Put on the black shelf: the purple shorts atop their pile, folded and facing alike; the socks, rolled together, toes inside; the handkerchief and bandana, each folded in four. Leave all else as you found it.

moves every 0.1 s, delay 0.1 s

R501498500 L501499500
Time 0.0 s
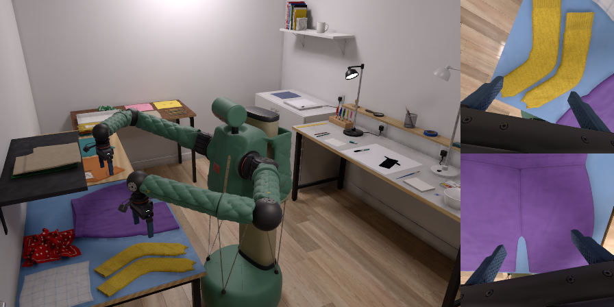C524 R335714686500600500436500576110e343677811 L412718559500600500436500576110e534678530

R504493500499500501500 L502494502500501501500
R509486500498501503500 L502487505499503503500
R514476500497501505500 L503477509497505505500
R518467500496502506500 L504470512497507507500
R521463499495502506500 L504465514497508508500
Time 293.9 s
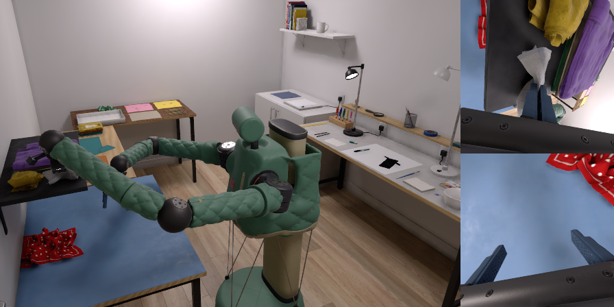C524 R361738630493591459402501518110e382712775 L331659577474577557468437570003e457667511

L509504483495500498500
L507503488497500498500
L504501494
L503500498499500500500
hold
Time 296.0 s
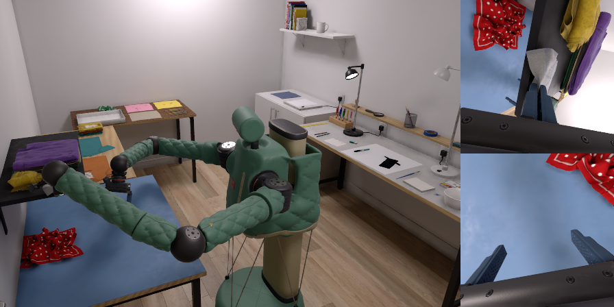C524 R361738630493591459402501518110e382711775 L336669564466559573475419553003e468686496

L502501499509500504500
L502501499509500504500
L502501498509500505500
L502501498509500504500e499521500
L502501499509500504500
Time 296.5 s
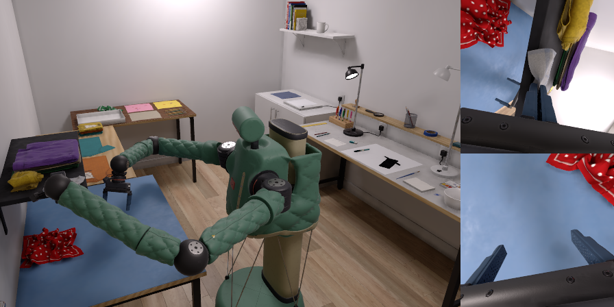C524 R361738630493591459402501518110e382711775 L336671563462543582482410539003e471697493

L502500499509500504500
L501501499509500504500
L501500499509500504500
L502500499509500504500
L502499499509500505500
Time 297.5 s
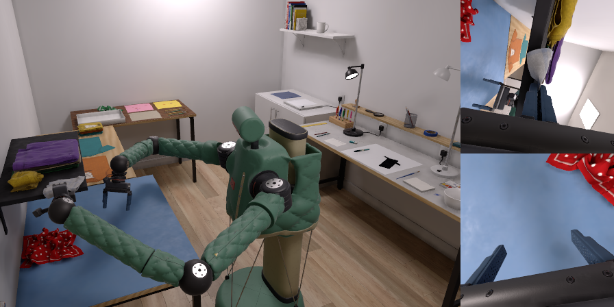C524 R361738630493591459402501518110e382712775 L336673562458511590495401510003e473716492

hold
L501498500
hold
hold
L501499502
L499498504
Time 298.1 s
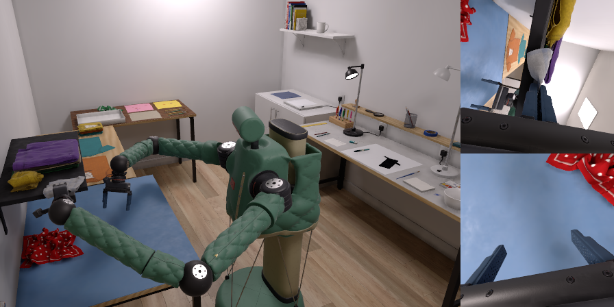C524 R361738630493591459402501518110e382711775 L336672562459510590496401509003e473717492

L498498507
L497497508
L497498509
L495497511
L494497512
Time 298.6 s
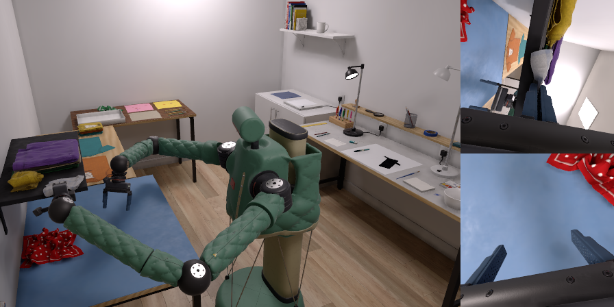C524 R361738629493591459402500518110e382712775 L335672565459511590496401510003e471717494

L494497514
hold
hold
L495497511
L496497508
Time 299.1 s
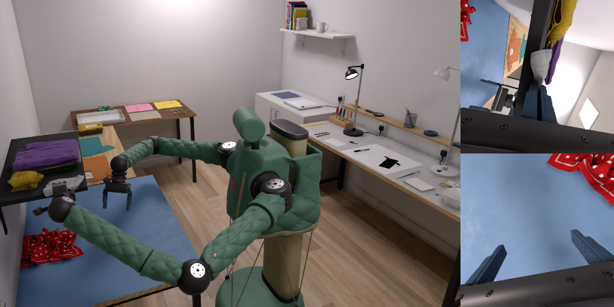C524 R361738629493591459402500518110e382712775 L335672565459512590495401511003e471716494

L498497504
L501496500
L501495498500499501500
L502493497
L503492496499500500500
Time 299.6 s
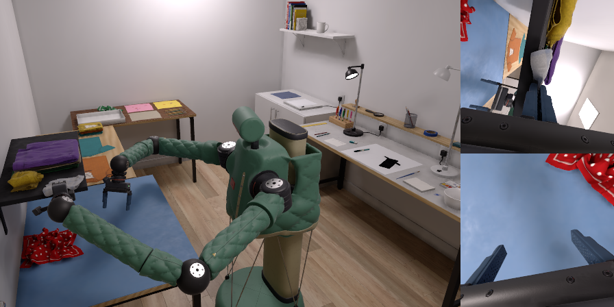C524 R360738630493591459402501518110e383712776 L334672565459512590495401511003e471716494

L503492497499500500500
L502493498499500500500
L502497499
hold
hold
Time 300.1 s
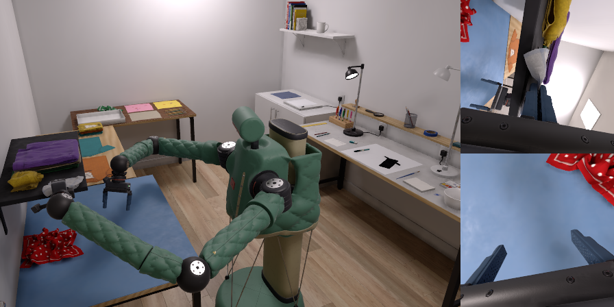C524 R361738630493591459402501518110e382711775 L335669563459513590495401512003e471714493

hold
L501498500
L500498502
L499498504e493498505
L499498505
L499498505
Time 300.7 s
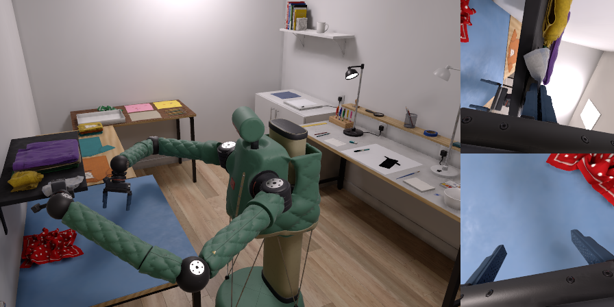C524 R361738630493591459402501518110e382712775 L334670564459513590495401512003e471714494

L499499505
L499498504
L499498505
L499498505
L499499505
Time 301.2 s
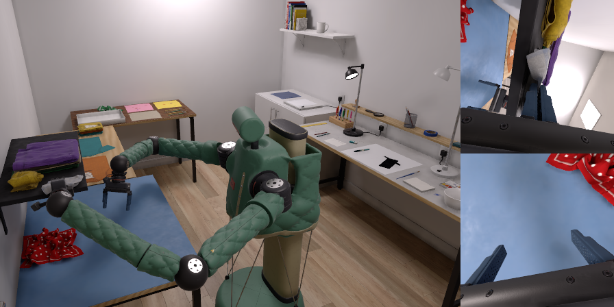C524 R361738630493591459402501518110e382712775 L333669567459513590495401512003e469713495

L499498504
L499498504
L499498504
hold
L501498500
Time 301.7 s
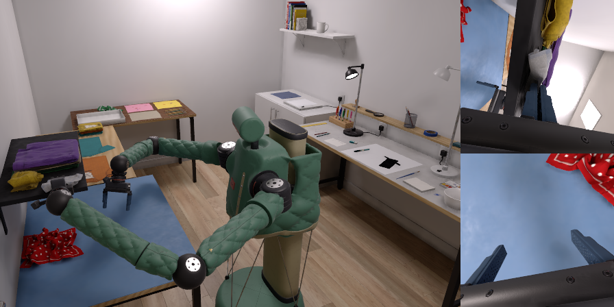C524 R361738630493591459402501518110e382712775 L331670570459513590495401512003e467713496

hold
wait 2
L501499501
L501499502499500499500
L501500504
L501499505499500500500
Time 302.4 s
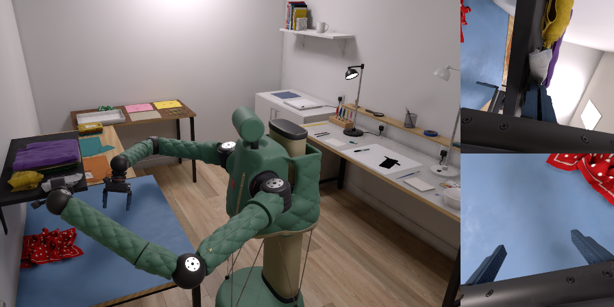C524 R361738630493591459402501518110e382712775 L331670571459514590494401513003e467713496

L501500505498500500500
L501499504
L501500504499500499500
hold
L502498501
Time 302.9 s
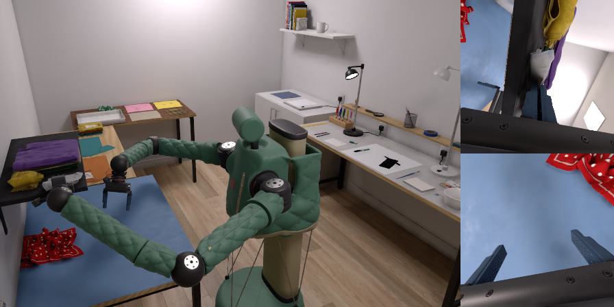C524 R361738630493591459402501518110e382712775 L331670573459517590493401515003e466711497

L502498500
hold
L502499499500500501504
L502498500
L502497500500500500510
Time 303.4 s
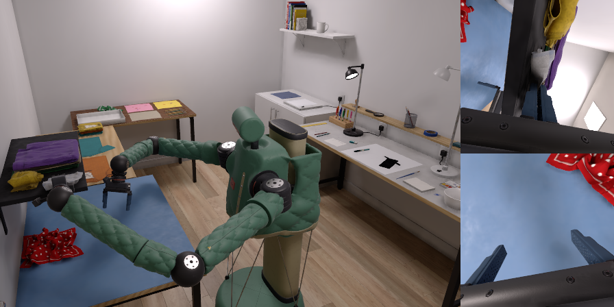C524 R361738630493591459402501518110e382712775 L331671573459517590493401516004e466711497

L502495499
L502494499500500500505
L502494499
L501496499
L501497499
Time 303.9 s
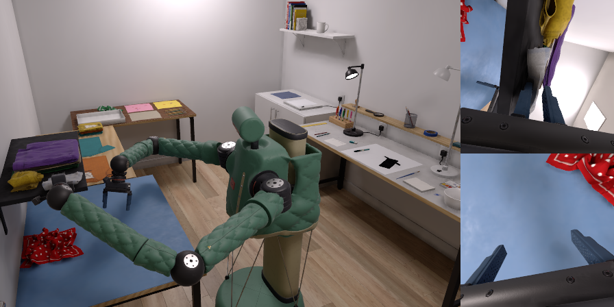C524 R361738630493591459402501518110e382712775 L331669573459517590493401516018e466711497

hold
hold
hold
L504498495
L507498489e501501499
L510496480e507500495
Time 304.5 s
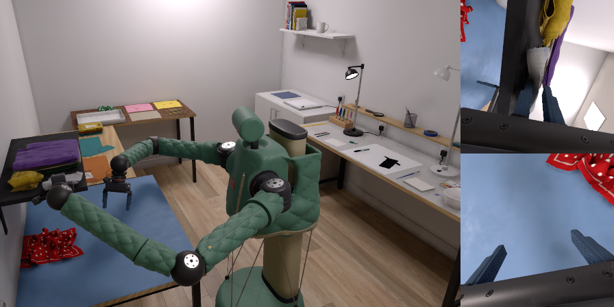C524 R361738630493591459402501518110e382712775 L331668572459517590493401516018e466710497

L513494474500500500503
L513493475498500499500
L510493481494500498505
L508490487491500496500
L507488490490500495503
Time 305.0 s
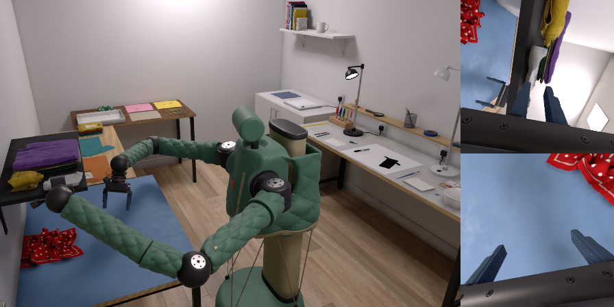C524 R361738630493591459402501518110e383711775 L336666561459523588491403521023e472707492

L506487492490500496500
L505487494490500496503
L505487495490500495500
L505487496489500495504e492470508
L504488497489500496500
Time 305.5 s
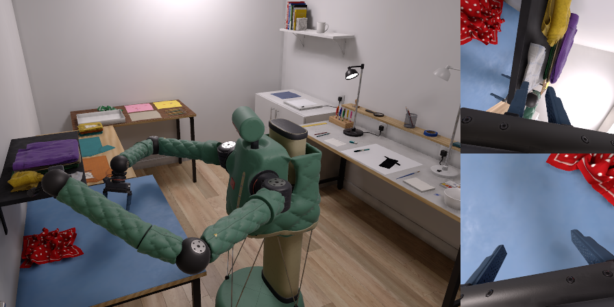C524 R361738630493591459402501518110e382711775 L339660557463543582482410539034e472693492

L504489498490500496504
L503491500490500495500
L502491500489500495504
L502491501489500495500
L503491502489500496505
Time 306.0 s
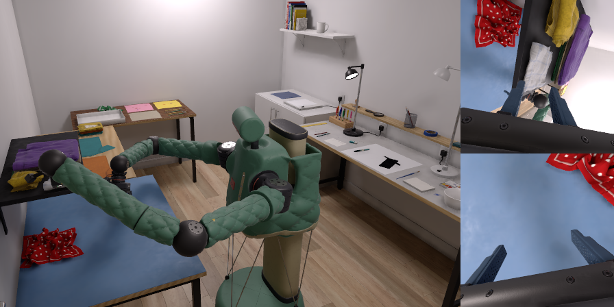C524 R361738630493591459402501518110e382711775 L339656557467561572474421556041e470679496

L503491502489500496500
L503491503490500496504
L501492504490500495500
L501493505490500495504e488479519
L501491507489500496500
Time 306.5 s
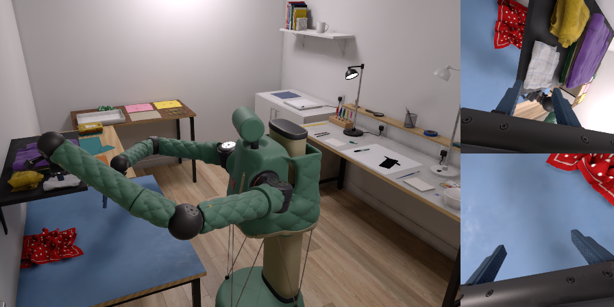C524 R361738630493591459402501518110e382711775 L340652559474576559468436570055e466667502

L501491506489499496505
L500492508490500495500
L500493509490500495504
L500494510490500496500
L500493510489500496504
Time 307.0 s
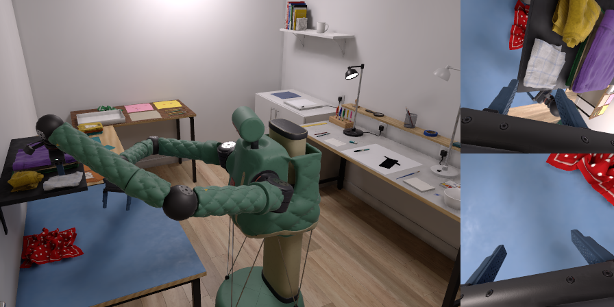C524 R361738630493591459402501518110e382711775 L339648563481588543463453580063e461655512

L499494512489500495500
L498493513490500496500
L498495512491500496500
L499495508493500497500
L501497505
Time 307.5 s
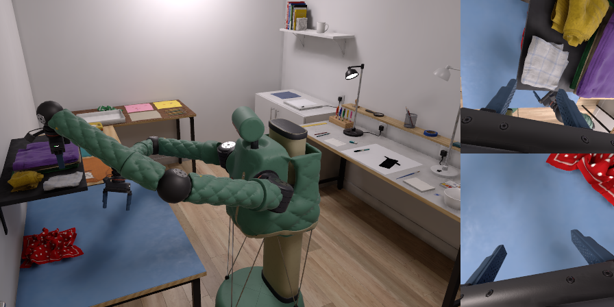C524 R361738630493591459402501518110e382711775 L337646570489596526460472587067e455646524

L502498501499500500503
hold
hold
hold
hold
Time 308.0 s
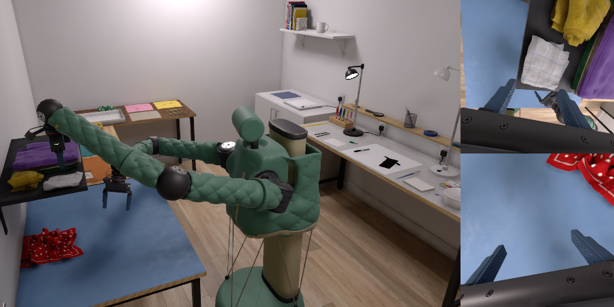C524 R361738630493591459402501518110e382711775 L337645570489597524460474588070e454645526

hold
hold
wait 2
L508498499
L514496497501500501500e505503493
L522494495503500501500e510503486
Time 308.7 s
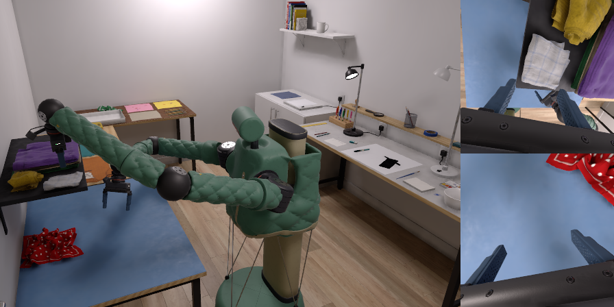C524 R361738630493591459402501518110e382711775 L338645570489597524460474588070e455645525

L527493494503500501500
L524494494503500501500
L517495496502500501500
L509497498
L504498500
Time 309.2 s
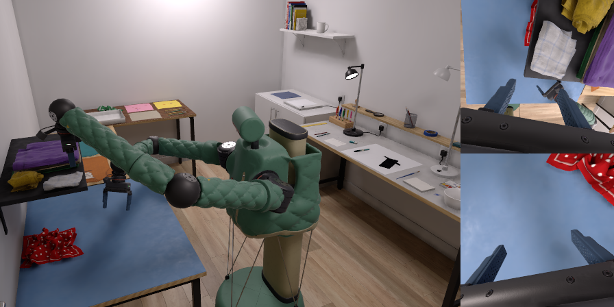C524 R361738630493591459402501518110e382711775 L349643568487595528461469587070e464645515

hold
hold
hold
hold
hold
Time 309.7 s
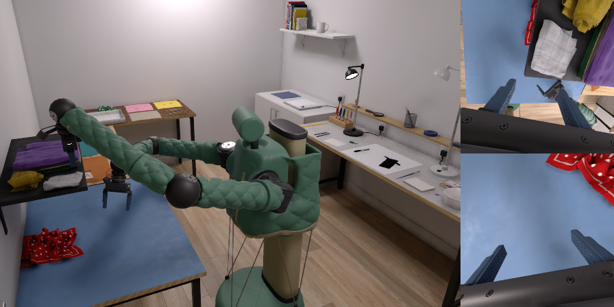C524 R361738630493591459402501518110e382711775 L349643568487595528460469587070e464645514

L502498499
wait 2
L498500504500500500493
L492501510498500500479
L485503516496500500500
L481505520496499500477
L479508521495499500500e476498531
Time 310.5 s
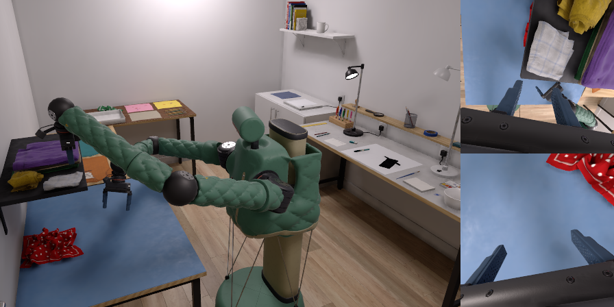C524 R361738630493591459402501518110e382711775 L345644572487596525460472587049e460645519

L480509519495500500486e477498531
L481510519495500500500e477501531
L481512518495499500487
L480514519495499500500
L480515518495500500494
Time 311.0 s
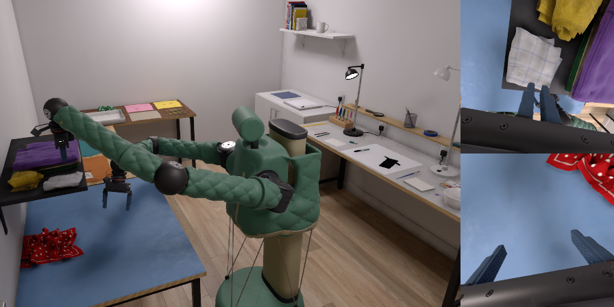C524 R361738630493591459402501518110e382711775 L333650583488598516459480589006e451643532

L481516518495500500500
L482516516495500500500
L483518515496500500500
L485521514496500499500e480510532
L489525510497500499500
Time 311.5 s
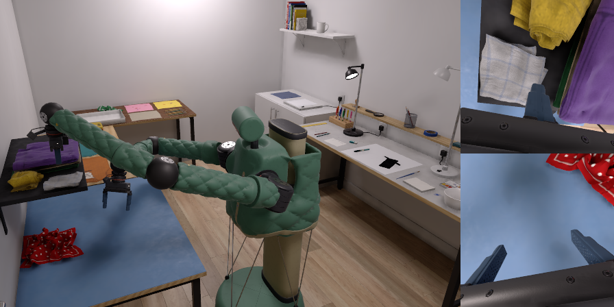C524 R361738630493591459402501518110e382711775 L322659592489599508459489590000e441645546

L494526505497500499500
L498525501
L500517501
L502507500
hold
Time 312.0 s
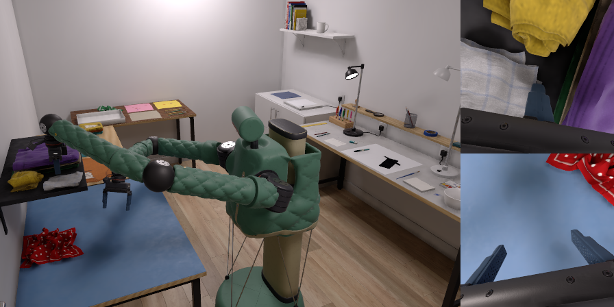C524 R361738630493591459402501518110e382711775 L318673595491600503459493591000e438650549

L502498500
hold
hold
hold
hold
hold
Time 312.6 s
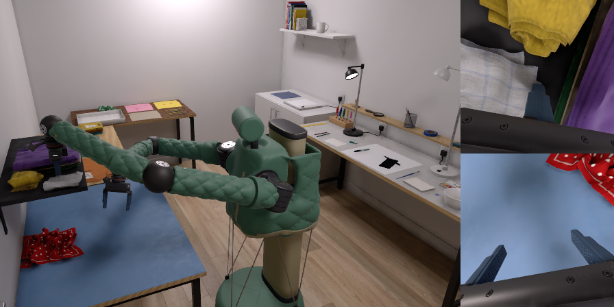C524 R361738630493591459402501518110e382711775 L318673595491600503459493591000e438651549

L502499500
hold
L502500499
hold
L501499499
L500499498
L498499497
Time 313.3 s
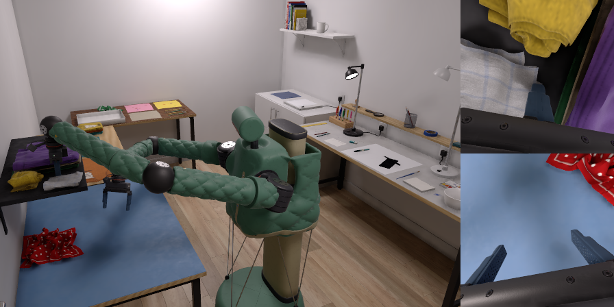C524 R361738630493591459402501518110e382711775 L317674595491600503459493591000e438651548

L497499496
L496499496
L495499496
L495499496
L496498495
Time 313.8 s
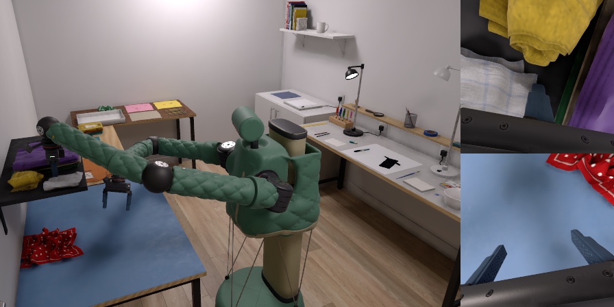C524 R361738630493591459402501518110e382711775 L315674594491600503459493591000e436652551

L497498495
L498499496
L499500498
hold
hold
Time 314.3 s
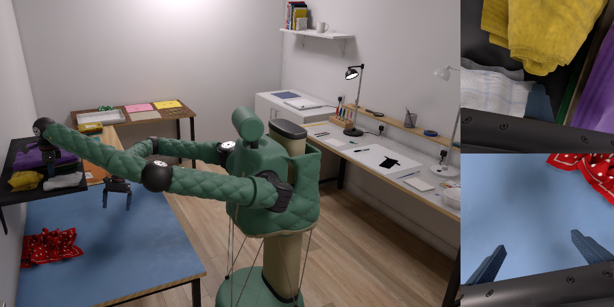C524 R361738630493591459402501518110e382711775 L312674592491600504459493591000e435652553

hold
L502492499
L502485499500499501500
L503477500
L505471498
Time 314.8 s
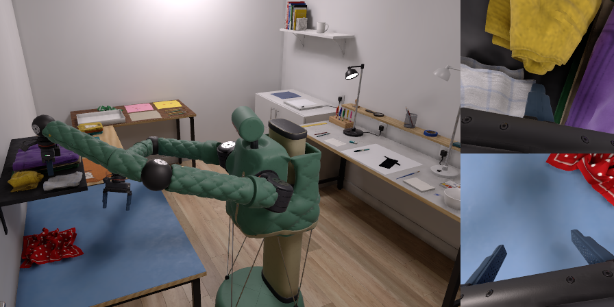C524 R361738630493591459402501518110e382711775 L312671592490599503458493591000e435651554

L509471493501500501500
L513476486502500501500
L516481480e505496494
L518484479501500500500e506496491
L519486478501500501500e506499486
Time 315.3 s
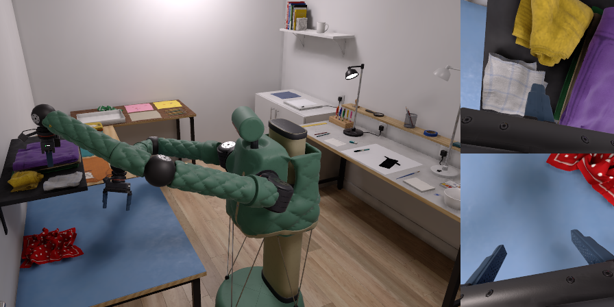C524 R361738630493591459402501518110e382711775 L317658585489599505458491590000e438646552

L518489477e505502485
L516493475501500500500e505504486
L514497474e504506487
L511499478501500500500e502506491
L509499485
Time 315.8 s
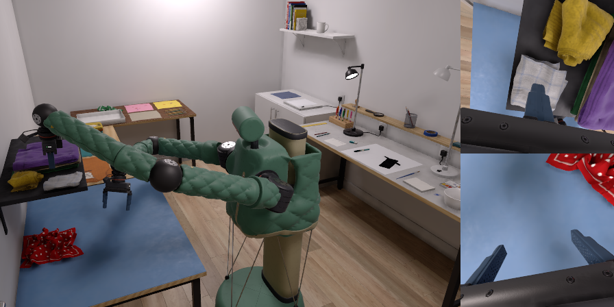C524 R361738630493591459402501518110e382711775 L325655573489599506458489590000e446644538

L506498492
hold
L502499500
hold
L502499500
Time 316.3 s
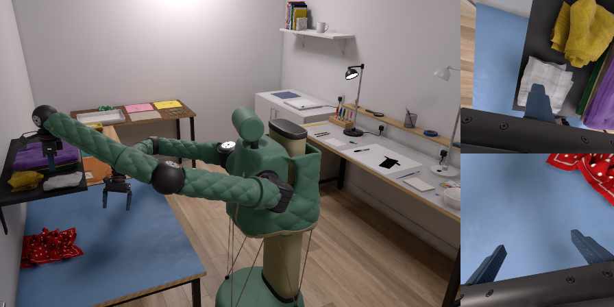C524 R361738630493591459402501518110e382711775 L326655570489599507458489590000e448644535

L500499505
L498499511499500500500
L495501519
L493503524499500500500
L493505525499500499500
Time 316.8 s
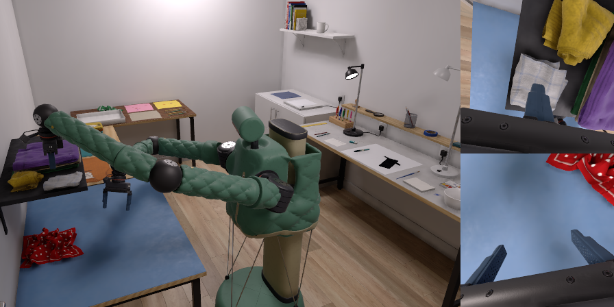C524 R361738630493591459402501518110e382711775 L324656576489599506458490590000e446644539

L493507525
L493510524499500500500e484507526
L494512522499500500500e485507525
L494514522499500500500
L494516520
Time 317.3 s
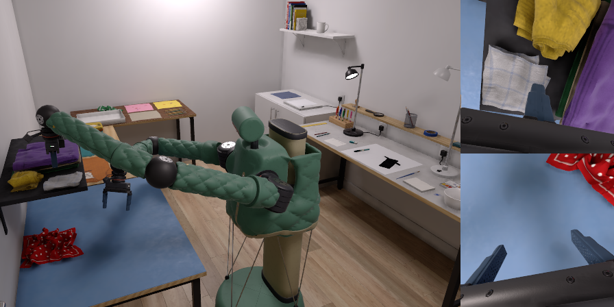C524 R361738630493591459402501518110e382711775 L319661589490599504458492591000e440645548

L496521515
L498523509
L500519503
L502513501
L503507501
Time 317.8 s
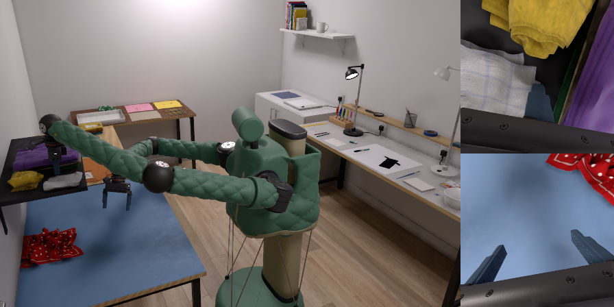C524 R361738630493591459402501518110e382711775 L317673595490599504458493590000e437651549

hold
L502498500
hold
hold
L501499499
L501500499
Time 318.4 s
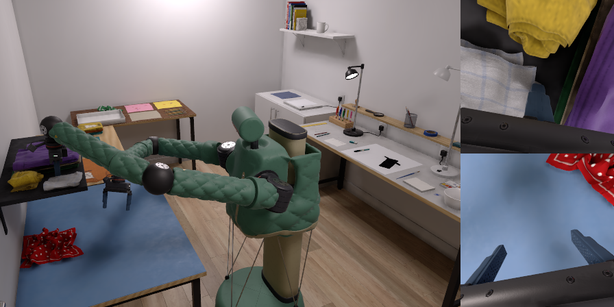C524 R361738630493591459402501518110e382711775 L317674596490599504458493591000e437652548

L502501500
hold
L502500500
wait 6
L501501499
L500500499
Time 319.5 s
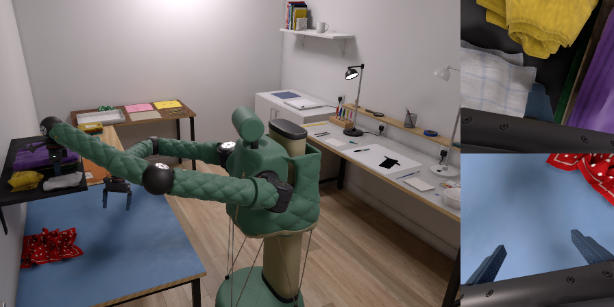C524 R361738630493591459402501518110e382712775 L317674595490599503458493591000e437653548

L499500498
L497500496
L496500496
L496500496
L497500496
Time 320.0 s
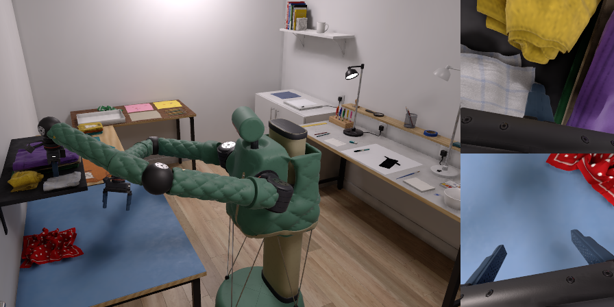C524 R361738630493591459402501518110e382712775 L315674594490599504458493591000e436653550

L497500495500500500500
L497500495
L496500496
L497500496
L499500497
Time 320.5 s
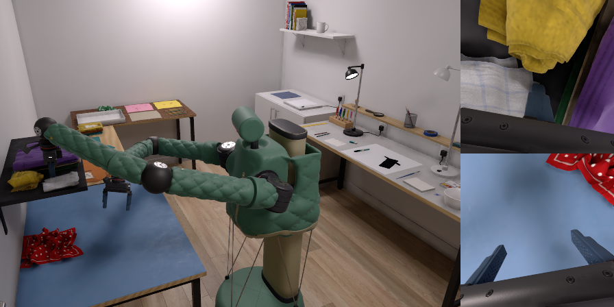C524 R361738630493591459402501518110e382712775 L312674593491599504458493591000e435654553

L500500497
hold
hold
hold
L502494499
L502487499
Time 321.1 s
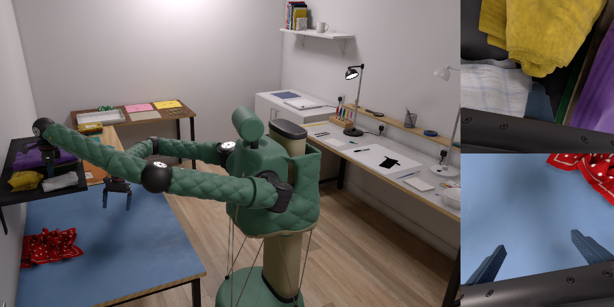C524 R361738630493591459402501518110e382712775 L311674592491599504458493591000e434654554

L502477500
L504471498
L508470494
L512474487501500500500
L514479482502500501500e503494497
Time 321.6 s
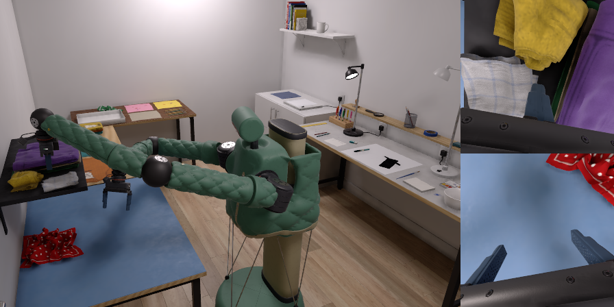C524 R361738630493591458402501518110e382711775 L312663591491599503458493591000e435649558

L516481480
L518482480501500501500
L519485481
L520486480501500500500
L521486480
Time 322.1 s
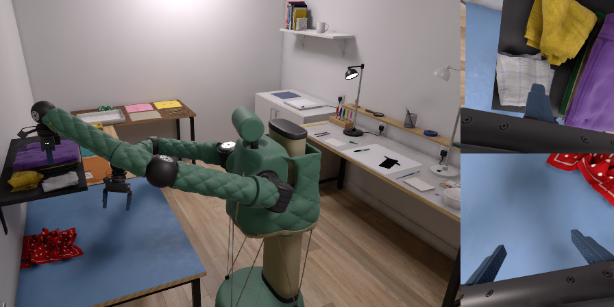C524 R361738630493591459402501518110e382711775 L320654581489599506458490590000e441644547

L523487481
L524488483e509498485
L520491486e507499489
L515493490e503501494
L508498495
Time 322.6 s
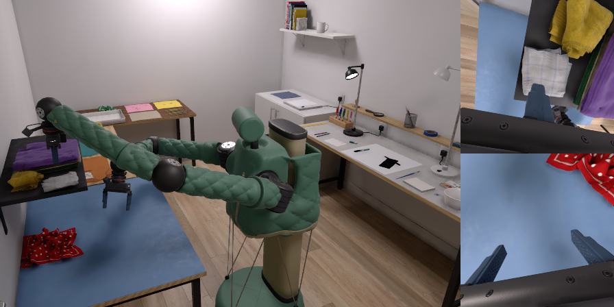C524 R361738630493591459402501518110e382711775 L331648572489599506458490590000e450642535

L504499498
hold
hold
R500498500500501501500 L512498500
R498498500500503501495 L523499501499500500510
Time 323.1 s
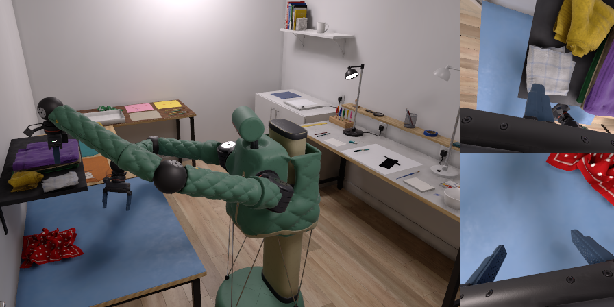C524 R361738630493591459402501518110e382711775 L333648571489599506458490590000e451642533

R496498501500504500500 L535500502498500501508
R494497501500505500492 L542502504497500501511e518502475
R493498502499505500500 L546504505496500500500e522503474
R492498502499506501495 L547506506496500500511e521500477
R491498503500506501500 L545509507496500500500e526491480
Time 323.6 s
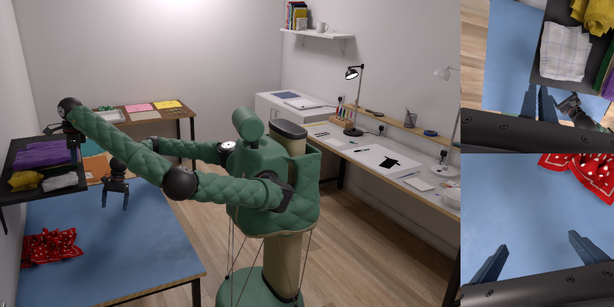C524 R358738631490590459403500525102e383711776 L350649572488599501458494591011e462642519

R490498502500507500495 L543513507496500501511e525490482
R488498503499508500500 L538521509496501502500e519500483
R487498503499509501496 L530529510497502502508e510511484
R487498502500508501500 L522536510498502502500e504516486
R489498502500507501496 L516540510499502503508e501519487
